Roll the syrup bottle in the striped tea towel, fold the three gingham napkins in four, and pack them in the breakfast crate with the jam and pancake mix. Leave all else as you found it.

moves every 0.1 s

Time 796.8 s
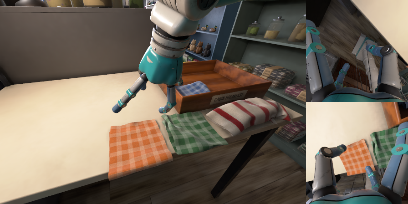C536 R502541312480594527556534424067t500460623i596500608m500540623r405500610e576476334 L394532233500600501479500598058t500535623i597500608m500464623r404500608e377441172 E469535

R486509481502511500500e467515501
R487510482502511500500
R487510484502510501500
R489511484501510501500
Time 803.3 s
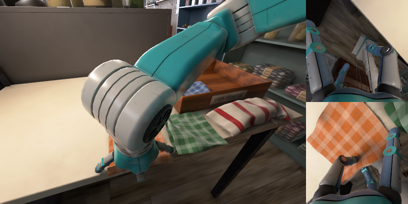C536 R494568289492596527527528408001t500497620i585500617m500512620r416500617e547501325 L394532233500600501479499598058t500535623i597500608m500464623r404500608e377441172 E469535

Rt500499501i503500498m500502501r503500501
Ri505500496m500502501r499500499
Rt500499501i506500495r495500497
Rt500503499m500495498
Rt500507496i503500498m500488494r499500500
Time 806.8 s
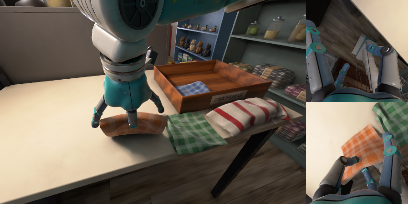C536 R490545302491596526531527409000t500498621i575500622m500512620r425500622e552484332 L394532233500600501479500598058t500535623i597500608m500464623r404500608e377441172 E469535

R498480514500492500500
R498479515500490500500
R499480515500489500500
R500480516500489500500
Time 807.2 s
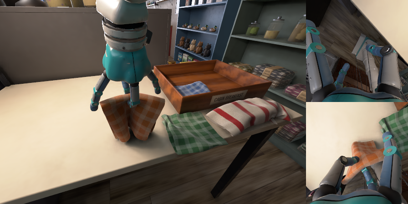C536 R489537309487596524545527415000t500498621i575500622m500512620r425500622e556477334 L394532233500600501479500598058t500535623i597500608m500464623r404500608e377441172 E469535

R500482516500490500500
R500484516500490500500
R500487516500489501500
R501491515500488501500
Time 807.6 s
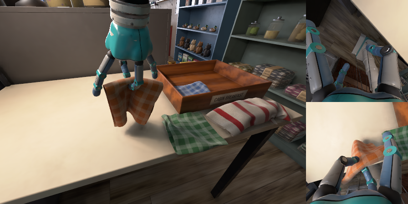C536 R489531316483596522558528423000t500498621i575500622m500512620r425500622e563471335 L394532233500600501479500598058t500535623i597500608m500464623r404500608e377441172 E469535

R501494515500487500500
R501494515500486500500
R501494515500486500500
R502495515500486500500
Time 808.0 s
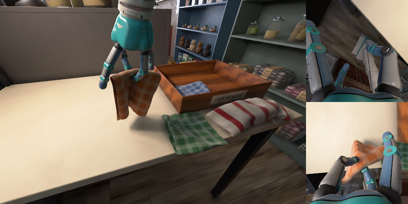C536 R489529323479596518573527437000t500498621i575500622m500512620r425500622e568469335 L394532233500600501479500598058t500535623i597500608m500464623r404500608e377441172 E469535

R503496515500486500500e513492500
R503496514501486500500e512492500
R503495514501486500500e511496499
R503496515500486500500
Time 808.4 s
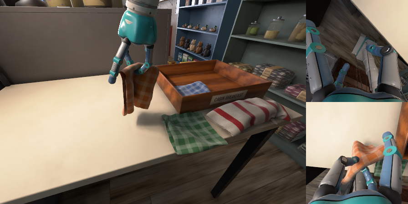C536 R490528329476596514584528454000t500498621i575500622m500512620r425500622e573467335 L394532233500600501479499598058t500535623i597500608m500464623r404500608e377441172 E469535

R504497515500486501500
R505497514500486501500
R505497513500486500500
R505498512500486500500
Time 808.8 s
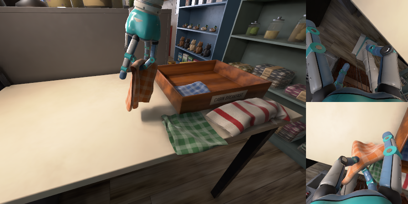C536 R492527335473596508592528472000t500498621i575500622m500512620r425500622e578466335 L394532233500600501479500598058t500535623i597500608m500464623r404500608e377441172 E469535

R505498513500487500500
R506498513500488500500
R507498512500488500500
R507499511500489500500
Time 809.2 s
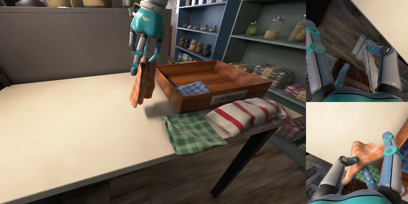C536 R494527341473596503596528489000t500498621i575500622m500512620r425500622e581467334 L394532233500600501479500598058t500535623i597500608m500464623r404500608e377441172 E469535

R508499512500489500500
R509499512500489500500
R509500512500489500500
R510500511500489500500
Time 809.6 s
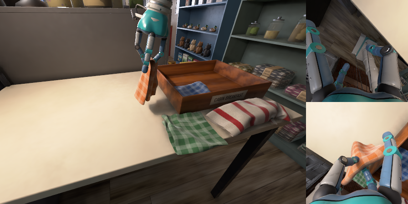C536 R498527346473596498596528505000t500498621i575500622m500512620r425500622e583467334 L394532233500600501479500598058t500535623i597500608m500464623r404500608e377441172 E469535

R511500511500490500500
R511500511501490500500
R511500510501489500500
R512500510500489500500
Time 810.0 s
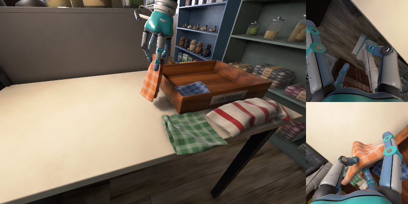C536 R502528351473596495594527520000t500498621i575500622m500512620r425500622e586468333 L394532233500600501479500598058t500535623i597500608m500464623r404500608e377441172 E469535

R512501510500490500500
R508500506500494500500
hold
hold
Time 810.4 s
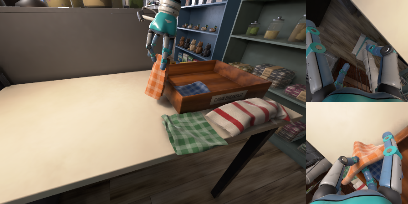C536 R505529353474596492592527527000t500498621i575500622m500512620r425500622e587468333 L394532233500600501479500598058t500535623i597500608m500464623r404500608e377441172 E469535

hold
hold
hold
hold
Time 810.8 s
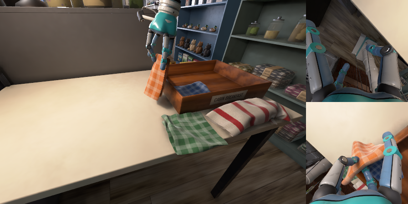C536 R505528353474596492592527527000t500498621i575500622m500512620r425500622e587468333 L394532233500600501479500598058t500535623i597500608m500464623r404500608e377441172 E469535

hold
hold
hold
hold
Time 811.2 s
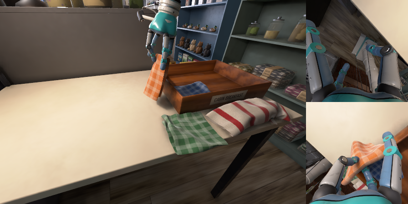C536 R505528353474596492592527527000t500498621i575500622m500512620r425500622e587468333 L394532233500600501479500598058t500535623i597500608m500464623r404500608e377441172 E469535

hold
R507501501
R512503503500499501500
R515503504
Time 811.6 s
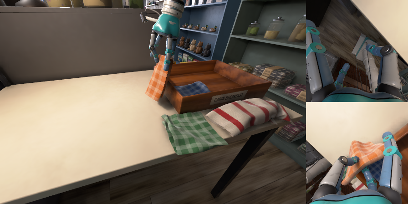C536 R508530354473596492592528528000t500498621i575500622m500512620r425500622e589468332 L394532233500600501479500598058t500535623i597500608m500464623r404500608e377441172 E469535

R515503503499500501500
R515504503
R515505504500500501500
R515505504
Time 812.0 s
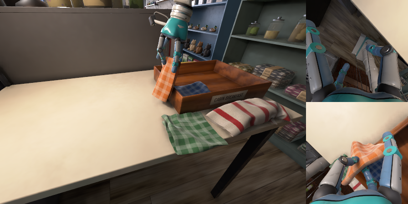C536 R514532356472596492592529528000t500498621i575500622m500512620r425500622e594469331 L394532233500600501479500598058t500535623i597500608m500464623r404500608e377441172 E469535

R514504503500500501500
R514505503
R514506503500500501500
R515506504
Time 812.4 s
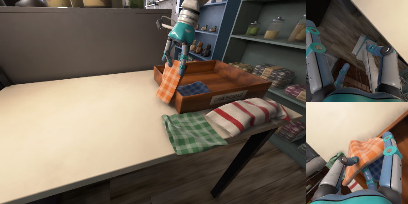C536 R520535357471595491591531527000t500498621i575500622m500512620r425500622e599470329 L394532233500600501479500598058t500535623i597500608m500464623r404500608e377441172 E469535

R515506504500500501500
R515507504
R515508504
R515508504499500501500
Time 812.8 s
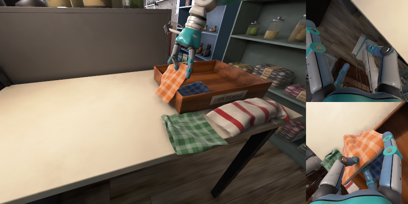C536 R526538360470595491591531527000t500498621i575500622m500512620r425500622e602470327 L394532233500600501479500598058t500535623i597500608m500464623r404500608e377441172 E469535

R514508503
R514507503
R514507503
R513505503
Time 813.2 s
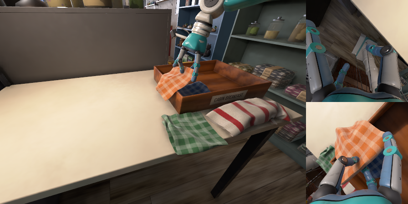C536 R532542361469595490591532527000t500498621i575500622m500512620r425500622e605472326 L394532233500600501479500598058t500535623i597500608m500464623r404500608e377441172 E469535

R512504503
R512504503
R512504503e504497498
R512503503
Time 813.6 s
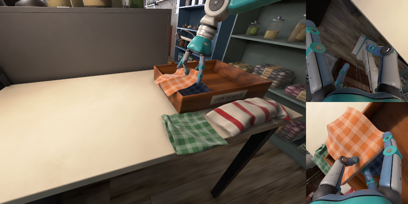C536 R537544363469595490591532527000t500498621i575500622m500512620r425500622e607471324 L394532233500600501479500598058t500535623i597500608m500464623r404500608e377441172 E469535

R511502502
R511502502
R511502503
R510501503
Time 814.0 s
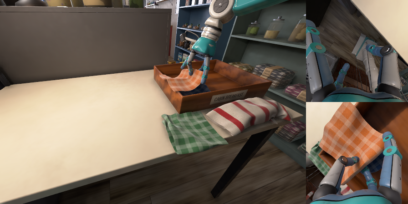C536 R542545364469595490591532527000t500498621i575500622m500512620r425500622e609471323 L394532233500600501479499598058t500535623i597500608m500464623r404500608e377441171 E469535

R509501502
R509501502
R509501502
R508500502501500499500
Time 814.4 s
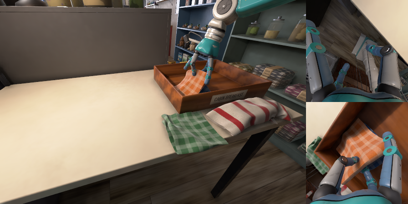C536 R545546365469595491591532527000t500498621i575500622m500512620r425500622e611471322 L394532233500600501479500598058t500535623i597500608m500464623r404500608e377441171 E469535

R508500501
R508501501
R508501501
R507502502500500499500
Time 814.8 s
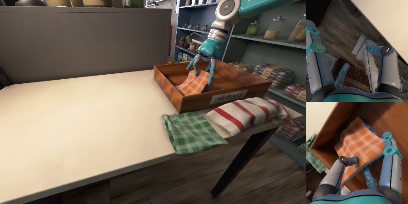C536 R549547366470595491591531527000t500498621i575500622m500512620r425500622e612470322 L394532233500600501479500598058t500535623i597500608m500464623r404500608e377441172 E469535

R507503502
R506505501500500499500
R505504501501500499500
R503502500
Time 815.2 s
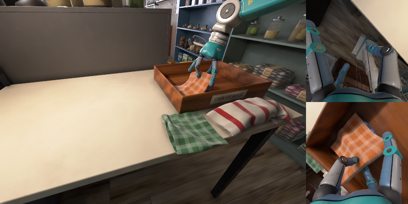C536 R551549367472596492592530527000t500498621i575500622m500512620r425500622e612471322 L394532233500600501479500598058t500535623i597500608m500464623r404500608e377441171 E469535

hold
R501499499
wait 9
R504503501
R508507502500500501500
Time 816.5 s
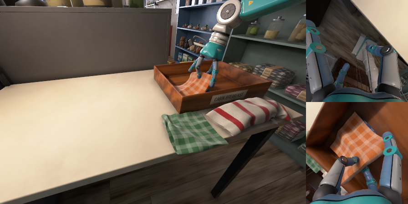C536 R552550367472596492592529527000t500498621i575500622m500512620r425500622e612471321 L394532233500600501479500598058t500535623i597500608m500464623r404500608e377441172 E469535

R509508502
R508506502499500501500
R507505502
R506505502500500501500
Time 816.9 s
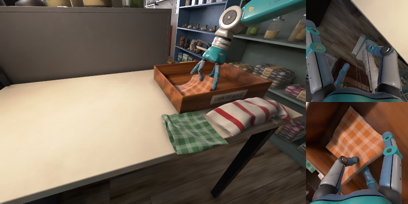C536 R555554368471595491591531527000t500498621i575500622m500512620r425500622e613473321 L394532233500600501479500598058t500535623i597500608m500464623r404500608e377441171 E469535

R505504501
R504504501500500501500
R503503501
R502502501
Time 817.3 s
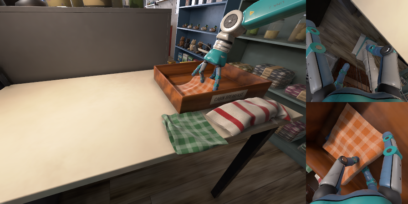C536 R557556369469595491591532527000t500498621i575500622m500512620r425500622e613475321 L394532233500600501479500598058t500535623i597500608m500464623r404500608e377441172 E469535

hold
R501500500
hold
hold
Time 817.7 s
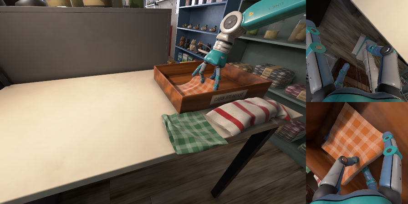C536 R557556369469595491591532527000t500498621i575500622m500512620r425500622e613475321 L394532233500600501479500598058t500535623i597500608m500464623r404500608e377441171 E469535

hold
R501498500500500501500t500504497i504500498m500490495r496500498
R501498501t500492500i512500494m500500499r489500494
R502498501t500482502i516500491m500508502r482500488
R501499501t500481503i513500492m500511503r484500489
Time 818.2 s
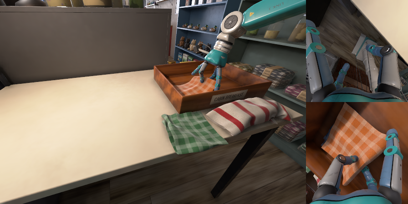C536 R557556370468594491590533527007t500492621i585500617m500512620r416500618e613475321 L394532233500600501479500598058t500535623i597500608m500464623r404500608e377441171 E469535

R502499501500500499500i508500494
R503498501t500494501r493500495
R504497501i503500497
R505497501i503500497
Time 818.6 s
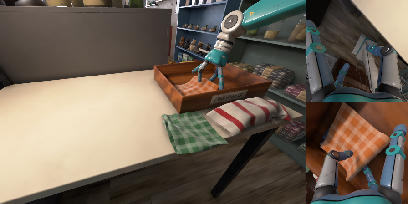C536 R558556370469595491591532527030t500478623i592500612m500521623r404500609e613475321 L394532233500600501479500598058t500535623i597500608m500464623r404500608e377441171 E469535

R506498501500500499500i503500497
R506498501i506500495
R505497501
R506497501501500499500
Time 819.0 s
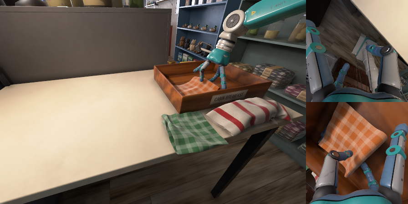C536 R561556371470595491591531527030t500478623i594500610m500522623r404500608e613475321 L394532233500600501479500598058t500535623i597500608m500464623r404500608e377441171 E469535

R507497501i502500498
R507496501
R506495501500500499500
R503493501
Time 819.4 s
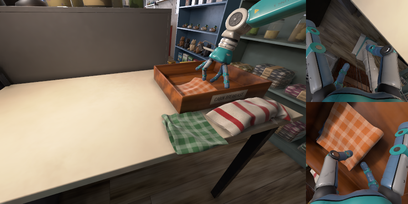C536 R563555372472595491591530527030t500478623i596500609m500522623r404500608e614474320 L394532233500600501479500598058t500535623i597500608m500464623r404500608e377441172 E469535

R500490500
R500486499
R500483499
R500480500
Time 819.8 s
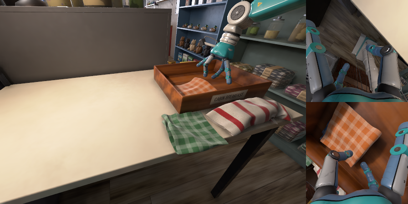C536 R564549372472596491592529527030t500478623i596500608m500522623r404500608e615471319 L394532233500600501479500598058t500535623i597500608m500464623r404500608e377441172 E469535

R500479500
R500486499
hold
R501499499
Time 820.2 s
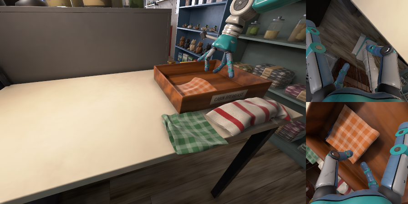C536 R563544372472596491592529528030t500478623i596500608m500522623r404500608e616468319 L394532233500600501479500598058t500535623i597500608m500464623r404500608e377441172 E469535

hold
hold
hold
R497494495500506499500t500492500m500508500
R493488491500512497500t500483500m500517500
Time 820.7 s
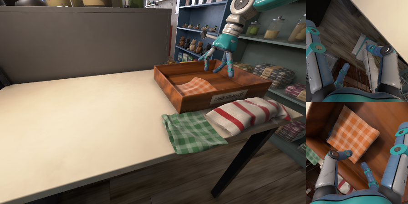C536 R563543370473596493593528522037t500475623i596500608m500525623r404500608e616468318 L394532233500600500479500598058t500535623i597500608m500464623r404500608e377441171 E469535

R491486489501515496500t500483500m500517500
R491487489501515496500
R491489488500515497500
R490490487500515497500t500499500
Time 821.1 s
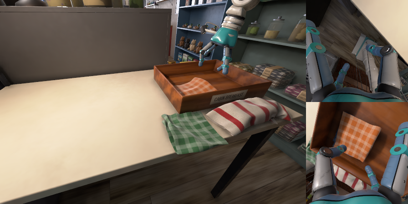C536 R559538366477597499597523501066t500460623i596500608m500539623r404500608e618463316 L394532233500600501479500598058t500535623i597500608m500464623r404500608e377441171 E469535

R489492486500514496500
R489495486500514496500
R488497485500516498500
R487499484499518498500
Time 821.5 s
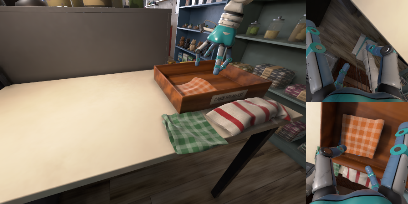C536 R554537360482598504596519479066t500460623i596500608m500540623r404500608e619461316 L394532233500600501479500598058t500535623i597500608m500464623r404500608e377441171 E469535

R485499483499519498500e495498504
R483499482499518498500e494498505
R482499481499518499500
R483500480499519499500
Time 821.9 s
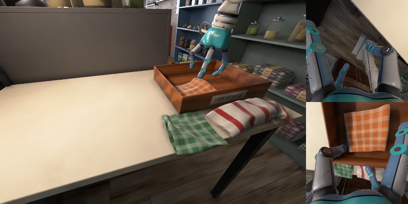C536 R547537352486599507587516453066t500460623i596500608m500540623r404500608e616461318 L394532233500600501479500598058t500535623i597500608m500464623r404500608e377441172 E469535

R483500480499519498500
R482500479498518498500
R482500479498518499500
R484500480499518499500
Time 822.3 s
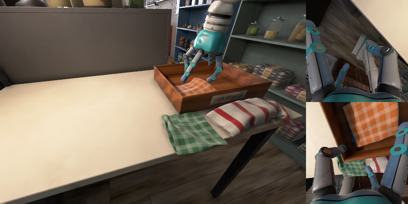C536 R539538344490599508571513431066t500460623i596500608m500540623r404500608e612463321 L394532233500600501479500598058t500535623i597500608m500464623r404500608e377441172 E469535

R486501480499518498500
R488501480499518498500
R489502480500515499500
R490503480501511500500
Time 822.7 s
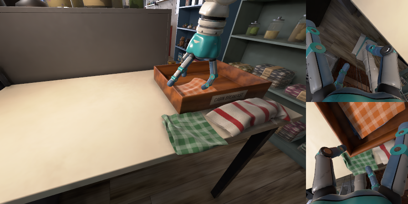C536 R534539335494599510553511416066t500460623i596500608m500540623r404500608e608466324 L394532233500600501479500598058t500535623i597500608m500464623r404500608e377441172 E469535

R491506478501509501500
R491507477501508501500
R491509477501508500500e487508507
R492510478501508500500e489511506
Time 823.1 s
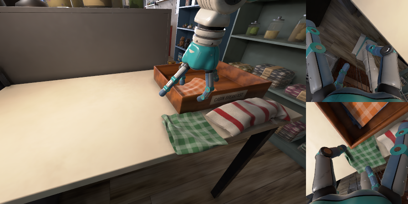C536 R530543326495599512543513410066t500460623i596500608m500540623r404500608e603470327 L394532233500600501479500598058t500535623i597500608m500464623r404500608e377441172 E469535

R494510479501508501500e490513505 Le500500500
R496511480501509501500
R498511482501509501500
R499510484502508501500
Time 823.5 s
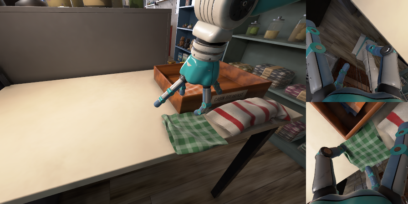C536 R528548318495599514530515406066t500460623i596500608m500540623r404500608e599475328 L394532233500600501479499598058t500535623i597500608m500464623r404500608e377441172 E469535

R501510486504504501500
R502510488505501501500
R503510489506500501500
R502509489506500502500
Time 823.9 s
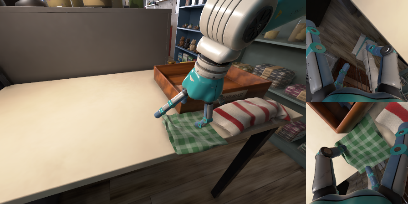C536 R529552313494597522528523407066t500460623i596500608m500540623r404500608e598481328 L394532233500600501479499598058t500535623i597500608m500464623r404500608e377441172 E469535

R503510490506500502500
R503510491506500502500
R503511492506500501500
R502510493506500502500
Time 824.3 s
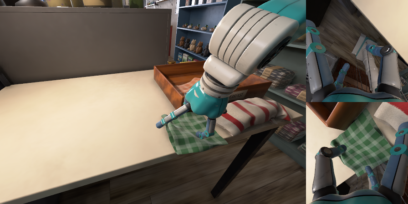C536 R530557310491595531527532409066t500460623i596500608m500540623r404500608e597488327 L394532233500600501479500598058t500535623i597500608m500464623r404500608e377441172 E469535

R501505496
hold
hold
R501500497
R502501494
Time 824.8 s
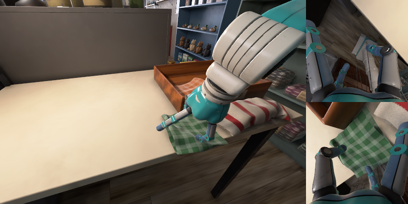C536 R530558309490594532526534410066t500460623i596500608m500540623r404500608e597491326 L394532233500600501479500598058t500535623i597500608m500464623r404500608e377441172 E469535

R499502491499498500500e504519492
R498502490e516545475
R504503493499500499500e526560458
R508504492499501499500e525562448
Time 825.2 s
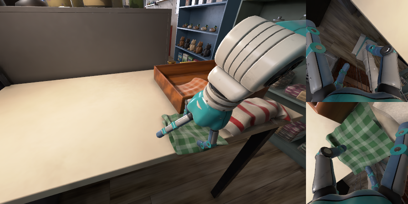C536 R530560305490595531528532410066t500460623i596500608m500540623r404500608e603507317 L394532233500600501479500598058t500535623i597500608m500464623r404500608e377441172 E469535

R507506490499501499500e516551451
R504507491498501499500e508528471
R503507494e504507491
R502509496501500501500
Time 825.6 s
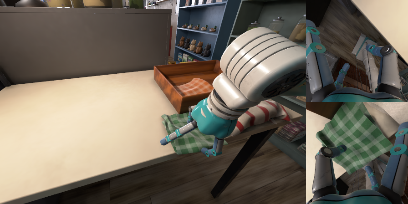C536 R533563302492596528527529408066t500460623i596500608m500540623r404500608e607520304 L394532233500600501479500598058t500535623i597500608m500464623r404500608e377441172 E469535

R501510497503500501500
R501510498504500501500
R499509498505499502500e501500500
R498508498504499502500e494486519
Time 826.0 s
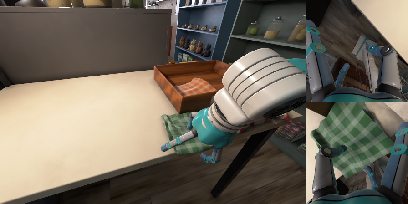C536 R533568302490594533527535410066t500460623i596500608m500540623r404500608e608521302 L394532233500600501479499598058t500535623i597500608m500464623r404500608e377441172 E469535

R500505500504500501500e487472534
R502502503503501500500e486472532
R501500503502501500500e489480522
R500499504501500501500e493486513
